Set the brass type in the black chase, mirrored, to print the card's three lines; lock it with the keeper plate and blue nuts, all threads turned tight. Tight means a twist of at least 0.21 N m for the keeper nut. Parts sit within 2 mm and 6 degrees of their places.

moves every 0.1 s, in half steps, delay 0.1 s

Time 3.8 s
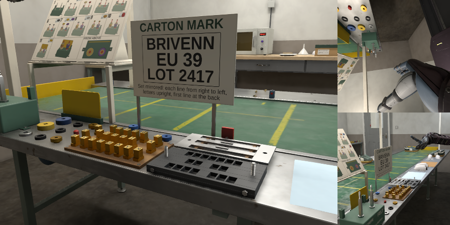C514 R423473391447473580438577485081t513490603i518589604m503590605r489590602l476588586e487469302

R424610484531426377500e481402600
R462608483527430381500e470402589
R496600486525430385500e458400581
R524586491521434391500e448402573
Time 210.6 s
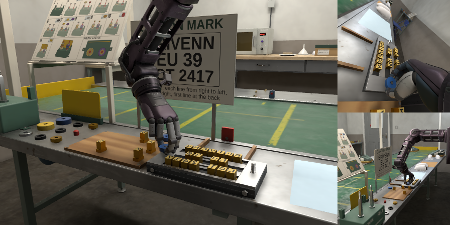C514 R496553386500600500545500411022t512521604i520556606m505555605r491536547l482536542e510463369

R498498502500610500500e535520475
R498498500500610500500i498492498
R498500500500610500500
R500500500500610500500
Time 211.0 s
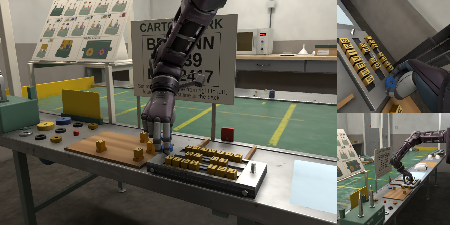C514 R496553387500600500468499405022t513521604i520556606m505555605r491536547l482536542e517467364

R498498500500612500500
R498498500500610500500e564512424
R498498500500612500500
R498498500500610500500
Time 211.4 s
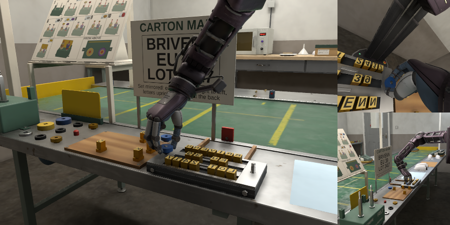C514 R497553387499600500406499465022t514521604i520556606m505555605r491536547l482536542e532470348

R498498500500610500500e546496421
R498498500500602500500e538498427
R498498500502586500500e528494441
R496498500502560500500e517494460
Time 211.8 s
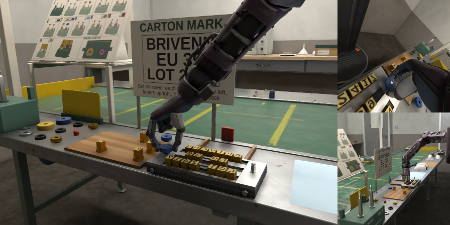C514 R497553387500600500406500534022t514521604i520556606m505555604r491536547l482536542e539468334

R496498500500528500500
R496498500500508500500
hold
Rt501512497m501498499
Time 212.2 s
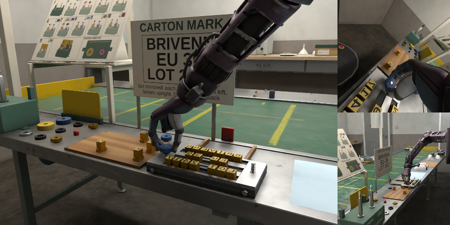C514 R497553387500600501411499546022t513521604i519556606m505554604r491536547l482536542e540468332

R496498500500498500500t501509498i499494498
R498498500500488500500t500503500i500498500m500499500
R498498498500474500500t500499500i500501500m499501500
R498498498500452500500t500497500i500503500m499503500
R498500498500430500500t500495500i500505500m500505500
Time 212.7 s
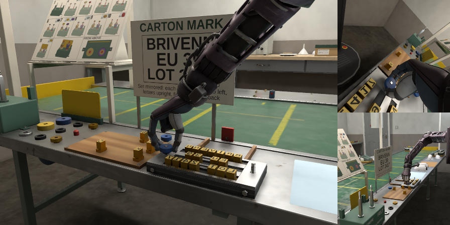C514 R497553387499600501406499535025t513519605i520557606m505556605r491536547l482536542e540470333

R498500500500410498500
R498500500500396498500t500498500
R498500500498392498500i500502500m500502501r500498502l500499503
R498500500498388500500t500501500r500499502l500499502e446502583
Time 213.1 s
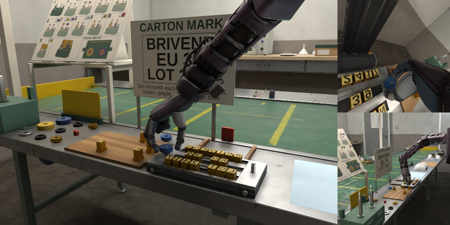C514 R497553387500600501402500480033t513515605i520561606m505560605r491536547l482536542e535474341

R498500500500388500500t499501500m500502500r500498506l500499504e440480582
R496498500500388498500r500499503l501498503e434468582
R498498500500390496500i500499500m501501500l501499504e434458570
R500498500500390498500r500499503e436460560
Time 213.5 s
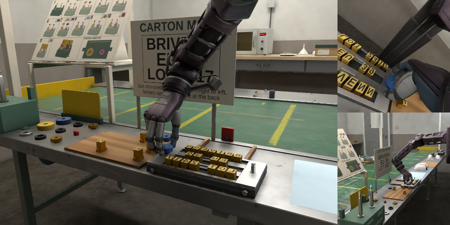C514 R496553387499600500454499411033t513516605i520563606m505562605r491534552l482533547e520470361

R500498498500390498500l500499502
R498498498500388498500l500500502e453468535
R498498498500388498500
R498498500500390500500r500501501
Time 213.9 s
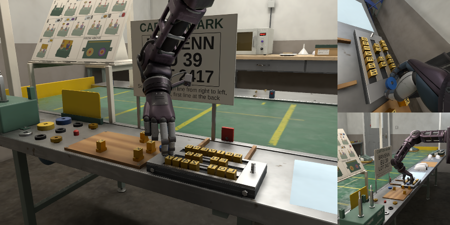C514 R497553387500600500530500405033t512516605i520562606m506562605r492533554l482533550e510463369

R498500500500390500500
R498500500500390500500
R498498498500390498500
R498498500500388498500
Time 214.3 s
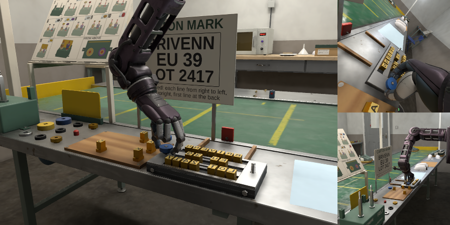C514 R497553387500600500589500454033t512516605i520562606m506562605r492534555l482533550e507457370

R496500500500390500500e516486488
R496500500500390500500e547502471
R498498500502390500500e563510458
R500498500502390500500e578518440
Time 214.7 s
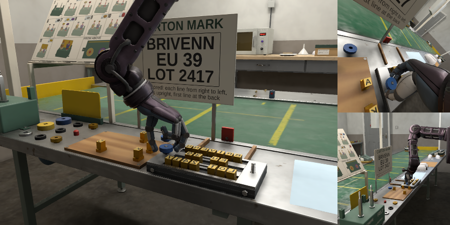C514 R497553387500600499595500531033t512516605i520562606m506562605r492534555l482533550e513456366

R498500500502390500500e594522418
R498500500502394500500e592522406
R496500500502412502500e587536394
R496500502500434502500
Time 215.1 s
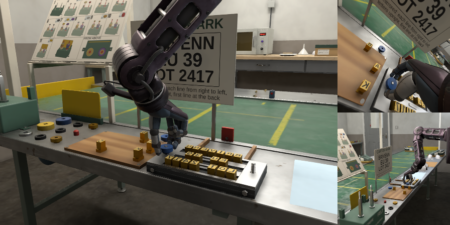C514 R496553387500600500547500588033t512516605i520562606m506562605r492534555l482533550e531461348

R502498502502448500500
R504496502502452498500e555572383
R508500498502440500500e539552399
R502502498500416500500e522508437
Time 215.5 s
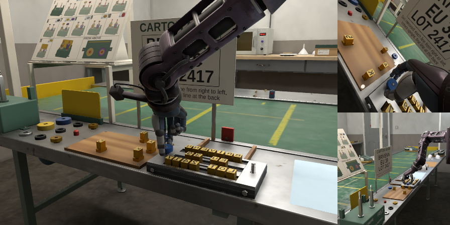C514 R496553387500600500510500599033t512516605i520562606m506562605r492534555l482533550e541471329

R498502502500406500500e511480472
R498498504500414502500e500458510
R500496504502442502500
R502496504502472500500
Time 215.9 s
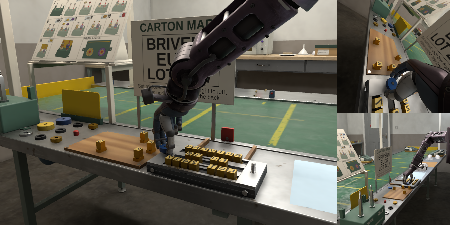C514 R496553386500600499457501590033t512516605i520562606m506562605r492534555l482533550e542467327

R500498500
hold
hold
Rt500505500i500493500m500495500
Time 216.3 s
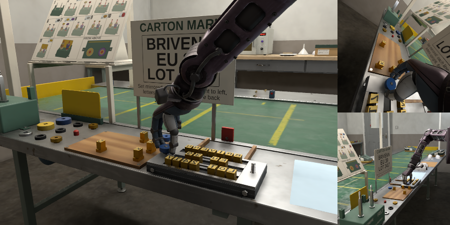C514 R497553387500600500446500584033t512516605i520562606m506562605r492534555l482533550e541464330

hold
Rt500505500i500493500m500495500
Rt500499500i500498499m500495500
Ri500498499m500494500
Rt500504499i500495499m500499499
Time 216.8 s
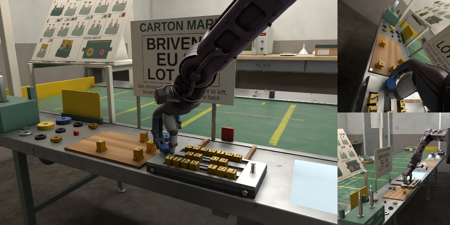C514 R496553387500600500446500584026t512518605i520556606m506556606r492534555l482533550e541464330

Rt501510498i500494499m499498498r500500499l500500499
Rt501514497i499492498m499497497r500500497l500500498
R498500500500504500500m500495498l501500498
R496500500500526500500l501500498
R496500500500554500500m500495499r500500498l501500498e514596428
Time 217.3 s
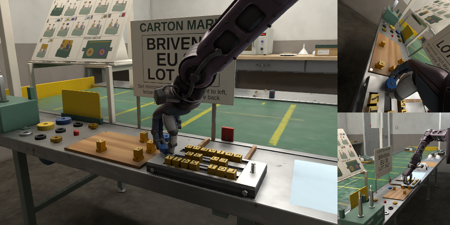C514 R496553387500600500452500588023t512520604i520554605m506556605r492534553l482533548e542467328

R498500500500584500500r500500498
R502498498500604498500t504513497r500500498l500500498
R500500500502616498500m500494498r500500498l500500498e478574515
R500500502502614500500i499492498r500500498
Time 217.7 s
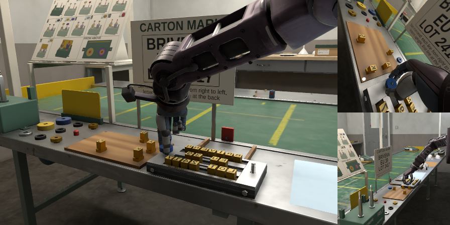C514 R497553387500600499506501600022t512521604i520555605m505557605r492534551l482533546e542483319

R494500502502590502500e474518567
R492500500500562500500r500501498l500501498e477444605
R494500500500548500500e469392629
R500500500498546498500e451388627
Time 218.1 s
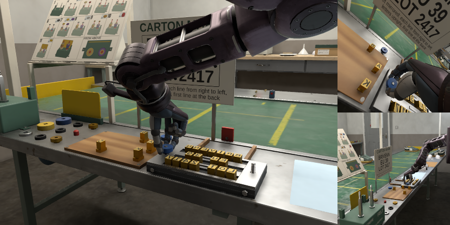C514 R496553387499600501562500578021t511522604i521554605m506557605r492534548l482534544e535479339

R500498498498550498500e441406609
R500498498498570498500
R500500498498596500500m499492497r500501499l500501499
R500500498498612498500e412456582
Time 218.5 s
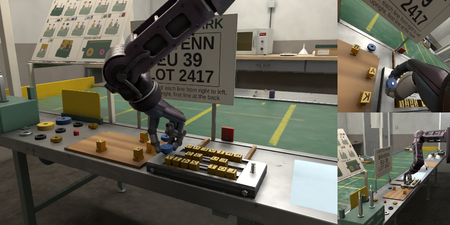C514 R497553387499600501592500540021t513521604i521554605m506557605r492535548l482535543e521464360

R498498498498616498500e422466562
R498498498498616498500e443480541
R498498498500616500500e459494527
R496498498500614500500e480502513
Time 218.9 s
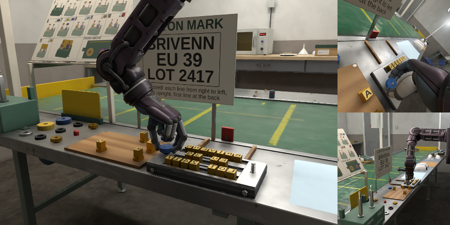C514 R497553387500600500592500460021t513521604i521554605m505557605r492535547l482535543e509460369

R496498498500614500500
R496500500500614502500e516524490
R496500500500614502500
R494498500500612500500
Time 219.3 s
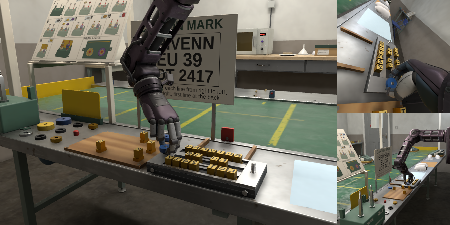C514 R497553387500600500534500406021t513522604i521554606m505557605r492535547l482535543e511464368

R494498500500614500500
R496500500500614502500e543518467
R496498502500614502500
R496498502502614502500
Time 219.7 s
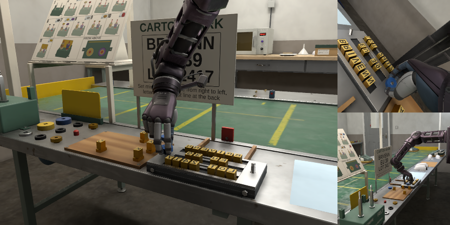C514 R497553386500600499464499407021t514522604i521555606m505557605r492535547l482535543e517467364

R496500502502614500500t499511498i497492498m500493498r499501500e564506432
R496500502502614500500e568516418
R498498502502614500500
R498498502502614500500t497511497e556500411
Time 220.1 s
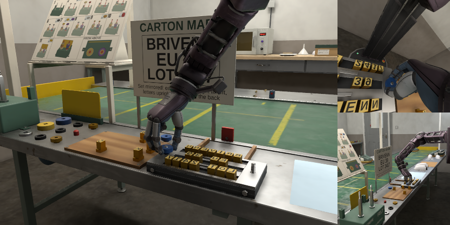C514 R497553386500600499404500470022t515522605i520555606m505556605r491536547l482535543e532469347

R498500502502612500500e546496417
R498500502502598502500e536496427
R498498502502578502500e523498447
R500498504502548500500
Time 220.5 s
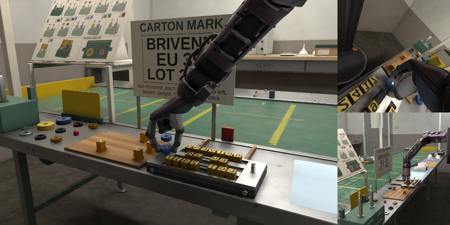C514 R496553386499600499408500538022t513521604i520554606m505556605r491536547l482535543e539468333

hold
hold
hold
R500498504504486500500t499507499i500496499m500497499
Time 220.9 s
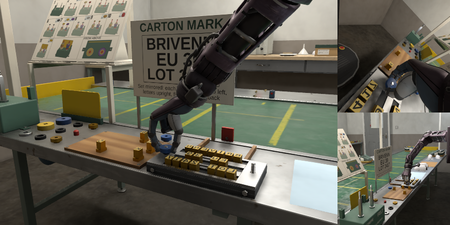C514 R496553386499600499411500546022t513521604i520554606m505556605r491536547l482535543e540468332

R500498504504472500500t500501500i500499500m500499500
R500498504502450498500t500498500i500502500m500502500
R498500502502430498500t499496500i499504500m500504500
R498500500502408498500t499495499i499507499m500506499r500500501l500500501
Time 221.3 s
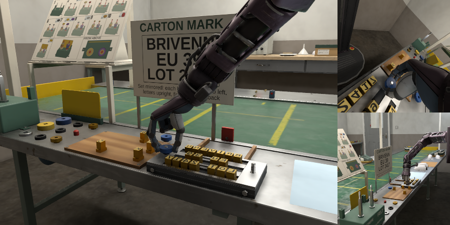C514 R497553387499600500402499517027t514518605i520558606m505558605r491536547l482535543e538472335

R498500498500394498500t499496500i499507499m500504500r500498503l500499503
R496498500500386500500t499499500i500504499r501497504l501497504
R496500500500386500500i501501500r500499504l500499503
R496500500500386498500i501499500r500500503l501498503e442486581
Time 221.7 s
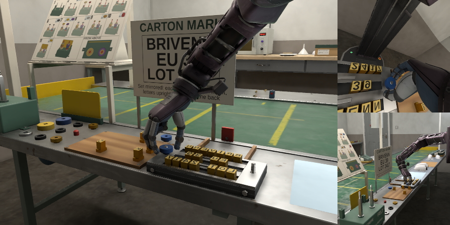C514 R497553387499600500417499445035t513515605i520563605m505562605r492534551l482533546e530475349

R498500498500386498500r500500502e434464584
R500498498500386498500i500499500r500500502l501499502e432456576
R500498498500388498500e434460564
R498498498500388498500r500500502l500500501
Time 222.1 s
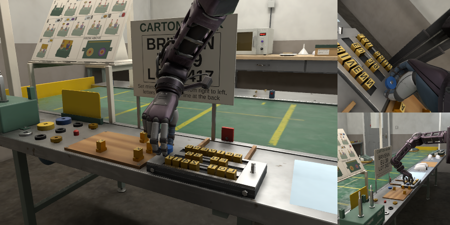C514 R497553387499600500471500404034t513516605i520562605m505562605r492534553l482532548e520470361

R498498500500388498500l500500501e453468535
R498498500500388498500
R498498498500388498500r500500501
R498498498500390500500l500501501
